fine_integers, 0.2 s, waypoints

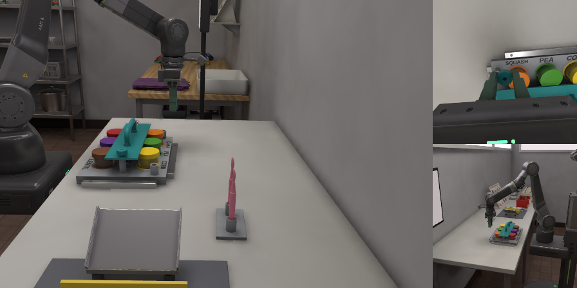R 486 146 998, 0 -1 -100, 1 -100 1, 26. Base. Camera 558 -970 1268, 6 94 -33, 100 -5 4
48552,14555,99814,31357,150,57,2603,0,0,0

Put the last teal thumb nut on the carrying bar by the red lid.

44972,14948,100260,31247,2609,52,2239,-2,12,1
